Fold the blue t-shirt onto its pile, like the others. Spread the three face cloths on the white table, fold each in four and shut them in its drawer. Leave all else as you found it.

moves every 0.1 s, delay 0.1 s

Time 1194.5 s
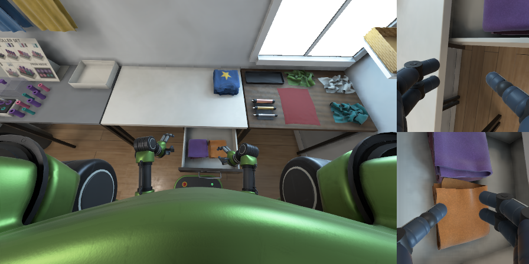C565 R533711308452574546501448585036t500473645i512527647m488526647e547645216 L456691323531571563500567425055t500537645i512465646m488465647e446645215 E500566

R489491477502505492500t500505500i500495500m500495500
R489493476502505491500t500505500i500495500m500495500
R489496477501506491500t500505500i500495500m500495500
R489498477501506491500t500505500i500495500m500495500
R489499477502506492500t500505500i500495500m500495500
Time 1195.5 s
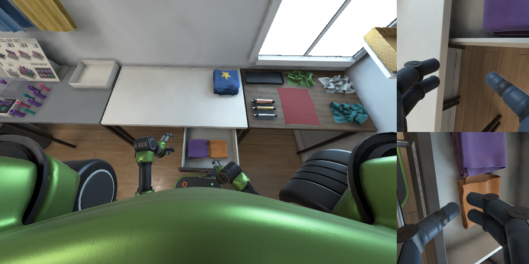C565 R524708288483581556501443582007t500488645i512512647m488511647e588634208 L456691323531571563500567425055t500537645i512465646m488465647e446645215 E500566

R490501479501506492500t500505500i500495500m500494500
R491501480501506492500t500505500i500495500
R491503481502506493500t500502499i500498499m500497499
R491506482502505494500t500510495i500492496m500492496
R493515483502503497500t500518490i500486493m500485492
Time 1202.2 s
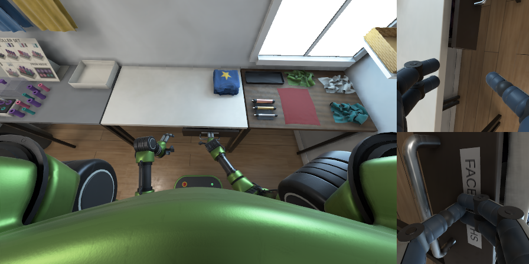C565 R520729351502554584501416554000t500494644i512502645m488502645e557652243 L456691323531571563500567425055t500537645i512465646m488465647e446645215 E500566

R499498507501500500500
Rt500500499
hold
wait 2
R499499503
R499499504
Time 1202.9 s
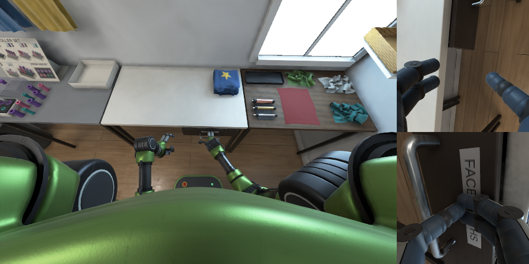C565 R520729352502553585501415553000t500494644i512502645m488502645e557652244 L456691323531571563500567425055t500537645i512465646m488465647e446645215 E500566

R499499505
R499499505501500501500
R500499506
R500499507502500500500t500501500
R500499507
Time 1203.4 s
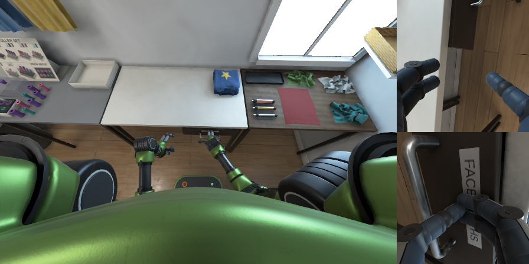C565 R520729354502553585502415553000t500494644i512502645m488502645e556652245 L456691323531571563500567425055t500537645i512465646m488465647e446645215 E500566

R499499506
R499499506501500500500
R499499506
R500499506
R500499506502500500500
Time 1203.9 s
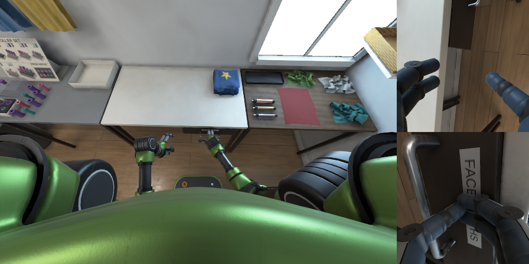C565 R520729356503552586501414552000t500494644i512502645m488502645e555652246 L456691323531571563500567425055t500537645i512465646m488465647e446645215 E500566

R499499506
R499499506i500501501
R499498505
hold
R499499504
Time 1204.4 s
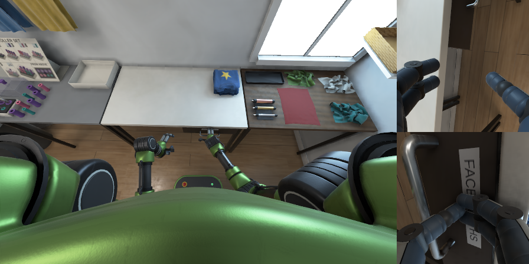C565 R520729358503550586501414550000t500494644i512501645m488501645e555652248 L456691323531571563500567425055t500537645i512465646m488465647e446645215 E500566

Ri500502501
hold
hold
R499499504
Rm500503501
R499499505
R499499506i500503501
hold
R499499506m500504502
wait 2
R499498504
R499498503t500501500
R499496500
R499494497
R499493494500499501500t500501499
